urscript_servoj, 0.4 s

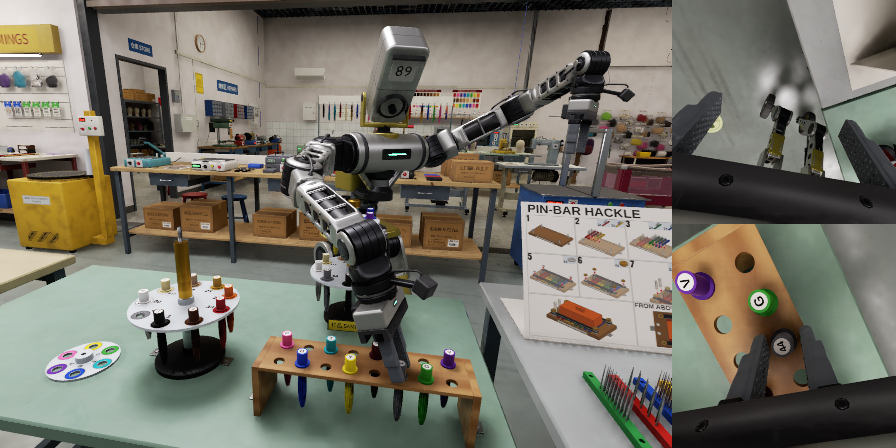R joints 82 45 -97 40 -70 62 137, 612 -419 115, 29 19 -94, 55 -83 0, 29. L joints 130 40 -109 69 -65 108 -139, 489 290 440, 1 0 -100, 23 -97 0, 110. Torso joints 411. Base. Camera 965 -772 477, -81 52 -26, 54 84 2
servoj([1.4303, 0.7784, -1.6844, 0.7056, -1.2303, 1.0895, 2.3933]) # right
rq_move(187) # right
servoj([2.2616, 0.6987, -1.9012, 1.1972, -1.1372, 1.8785, -2.4305]) # left
rq_move(0) # left
set_torso([0.411])
set_base([0.000, 0.000, 0.0000])

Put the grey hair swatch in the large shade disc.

servoj([1.4296, 0.7765, -1.6839, 0.7016, -1.2295, 1.0899, 2.3912]) # right
rq_move(227) # right
servoj([2.2607, 0.6970, -1.9014, 1.1952, -1.1373, 1.8786, -2.4311]) # left
set_base([0.000, 0.000, -0.0001])
